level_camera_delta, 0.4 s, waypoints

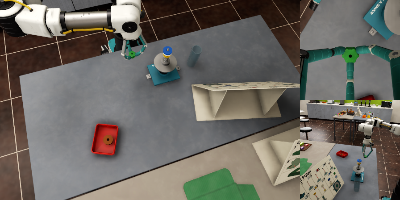R -47 809 546, 0 100 0, 47 0 -88, 22, tips 0 -16 199, 15 9 199, -15 10 199. Base. Camera 1791, 4 93 37, 100 -4 0

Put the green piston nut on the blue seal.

R527430500500462500485t500514495i486488494m514487494 B500501500
